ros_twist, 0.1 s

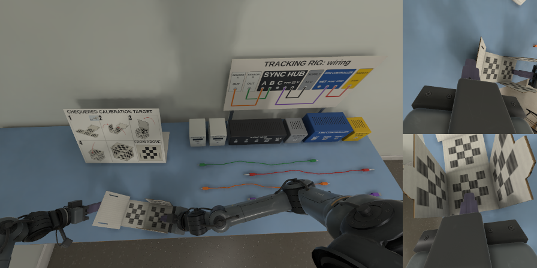R 361 51 20, 51 51 -69, 71 -71 0, 0. L 559 241 68, 6 -60 -80, -62 -65 44, 0. Base. Camera 215 -40 844, 41 -31 -86, -60 -80 0

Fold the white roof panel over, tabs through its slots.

right_twist: {linear: {x: 0.000, y: 0.000, z: 0.000}, angular: {x: 0.00, y: 0.00, z: 0.00}}
right_gripper: {position: 0.000}
left_twist: {linear: {x: -0.061, y: -0.063, z: 0.153}, angular: {x: 0.00, y: 0.00, z: 0.00}}
left_gripper: {position: 0.000}
cmd_vel: {linear: {x: 0.000, y: 0.000}, angular: {z: 0.00}}
